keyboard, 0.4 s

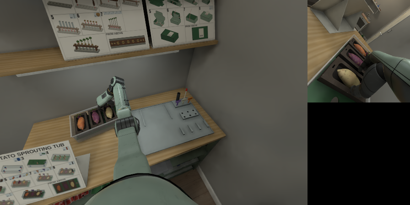R -358 680 602, -9 98 19, -92 0 -40, 35, tips 20 18 149, 20 93 150, 8 52 89, -13 49 79. Base. Camera 798, 0 71 70, 100 0 0

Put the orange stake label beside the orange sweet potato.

> a27 r16 w3
